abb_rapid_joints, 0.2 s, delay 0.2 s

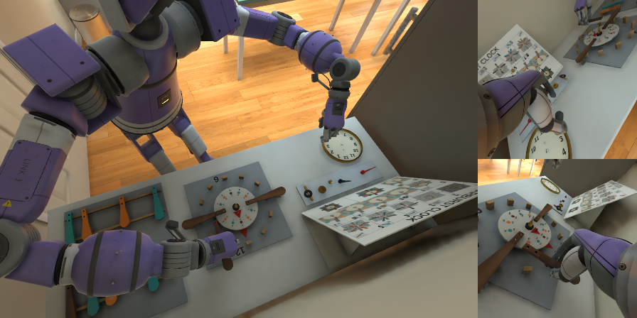R joints 100 63 -104 105 93 -32 -25, 458 -192 61, -1 0 -100, 50 87 -1, 16, tips 15 32 124, 24 62 125, 6 64 125, -10 42 56. L joints 48 63 -24 97 90 -67 -41, 476 317 119, 0 0 -100, -59 81 0, 21, tips 17 -21 107, 17 -72 108, 6 -43 74, -10 -40 66. Torso joints 459. Base. Camera 540 -245 785, -29 38 -88, 76 65 3
T_ROB_R: MoveAbsJ [99.6,63.0,-104.4,105.3,92.8,-31.9,-25.1], vmax, fine, tool0;
T_ROB_R: g_MoveTo 16.5;
T_ROB_R: Set_thumb [14.9,31.6,124.3];
T_ROB_R: Set_index [23.7,62.2,125.3];
T_ROB_R: Set_middle [6.3,63.9,125.0];
T_ROB_R: Set_ring [-10.0,42.3,55.6];
T_ROB_L: MoveAbsJ [47.6,63.4,-23.9,96.7,89.7,-67.0,-41.2], vmax, fine, tool0;
T_ROB_L: g_MoveTo 21.4;
T_ROB_L: Set_thumb [16.9,-21.4,106.6];
T_ROB_L: Set_index [16.8,-72.2,107.9];
T_ROB_L: Set_middle [6.3,-43.3,73.8];
T_ROB_L: Set_ring [-10.1,-39.9,65.9];
Set_torso [459.1];
Set_base [0.0,0.0,0.0];

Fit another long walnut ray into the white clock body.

T_ROB_R: MoveAbsJ [99.5,49.4,-104.0,95.7,89.3,-31.1,-17.3], vmax, fine, tool0;
T_ROB_R: g_MoveTo 1.7;
T_ROB_R: Set_thumb [16.0,42.2,121.4];
T_ROB_R: Set_index [22.7,55.7,123.4];
T_ROB_R: Set_middle [6.0,58.4,123.1];
T_ROB_R: Set_ring [-9.9,42.3,55.6];
T_ROB_L: MoveAbsJ [47.5,63.4,-23.9,96.8,89.7,-66.9,-41.2], vmax, fine, tool0;
T_ROB_L: g_MoveTo 21.7;
T_ROB_L: Set_thumb [17.0,-20.7,106.6];
T_ROB_L: Set_index [16.8,-72.3,107.8];
T_ROB_L: Set_middle [6.3,-43.5,73.3];
T_ROB_L: Set_ring [-10.0,-39.9,66.0];
Set_base [0.1,0.0,0.0];
